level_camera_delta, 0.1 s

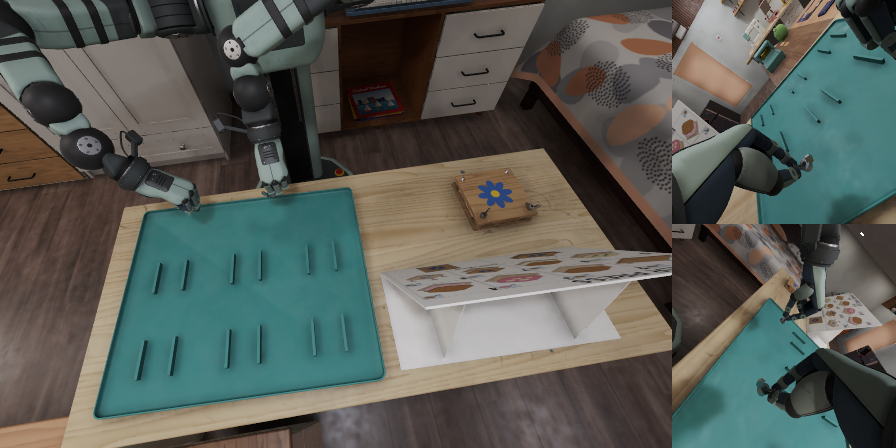R -325 520 364, 1 100 0, 99 -1 -15, 0, tips 12 32 104, 14 43 105, 6 38 53, -8 36 47. L -153 520 401, 0 100 1, -26 -1 97, 0, tips 13 -32 104, 15 -42 105, 6 -38 53, -8 -36 47. Base. Camera 619, -3 85 52, 100 4 0

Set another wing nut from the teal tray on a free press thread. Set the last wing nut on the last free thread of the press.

R499500500500500500500t503510496i502489496m500500500r500500500 L499500500500500500500t502491497i501510496m500500500r500500500 B503514500
